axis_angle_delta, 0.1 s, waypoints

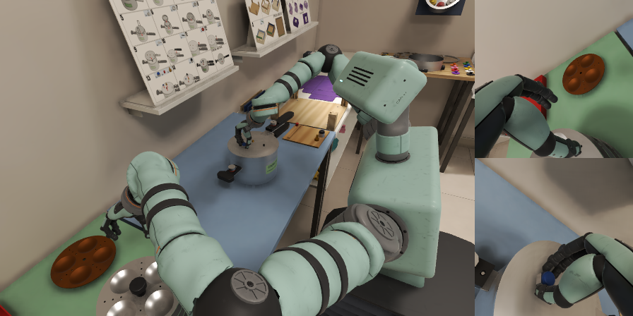R 548 -144 157, 0 0 -100, 93 -36 0, 17, tips 13 21 104, 20 51 105, 5 51 105. L 542 385 217, 0 0 -100, -91 -41 0, 59, tips 12 -4 104, 18 -75 105, 3 -76 105. Base. Camera 113 611 685, 44 -70 -56, -87 -49 -5

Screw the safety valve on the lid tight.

right position: 0.0 0.0 0.0; rotation: -0.01 0.01 -1.00 5.6; gripper: 0.3; thumb: 0.1 1.0 -0.2; index: -0.1 -0.4 -0.1; middle: 0.0 -0.4 -0.2
left position: 0.0 0.0 0.0; rotation: 0.93 -0.34 -0.12 0.2; gripper: 5.9; thumb: 0.0 0.0 0.0; index: 0.0 0.0 0.0; middle: 0.0 0.0 0.0
base: 0.1 0.1 0.0
